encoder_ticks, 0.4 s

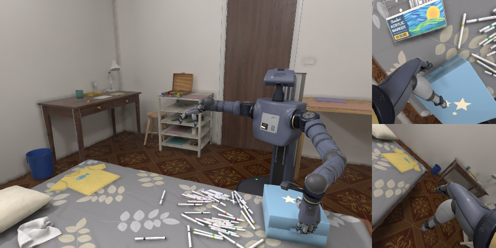R joints 87 70 -70 125 48 -115 92, 480 -399 347, 12 -17 -98, 56 -80 21, 96, tips 15 -12 123, 21 106 124, 4 106 125, -13 107 122, -28 104 102. L joints 63 47 -45 48 69 -108 34, 533 445 160, -61 -50 -61, -47 -39 79, 96, tips 15 12 123, 21 -106 124, 4 -106 125, -13 -107 122, -28 -104 102. Torso joints 373. Base. Camera 1401 820 791, -57 -77 -28, -80 60 0
3033,2843,1250,3471,2590,739,3099,96,15,-12,123,21,106,124,4,106,125,-13,107,122,-28,104,102,2769,2582,1534,2594,2829,820,2435,96,15,12,123,21,-106,124,4,-106,125,-13,-107,122,-28,-104,102,373,0,0,2048

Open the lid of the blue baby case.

3033,2843,1250,3471,2590,739,3099,96,15,-12,123,21,106,124,4,106,125,-13,107,122,-28,104,102,2761,2578,1534,2587,2826,832,2431,96,15,12,123,21,-106,124,4,-106,125,-13,-107,122,-28,-104,102,373,0,0,2048
